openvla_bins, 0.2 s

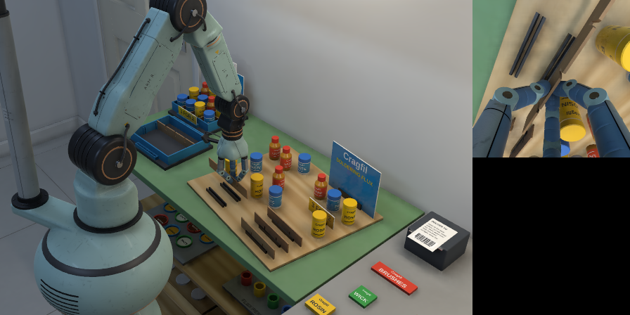R -10 62 1702, 1 83 56, 85 -30 44, 1, tips 0 -9 147, 7 5 146, -6 5 146. Base. Camera 1064, 0 -83 -55

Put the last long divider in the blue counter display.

107 104 141 128 126 126 0 128 128 128 128 128 128 128 127 129 128 128 128
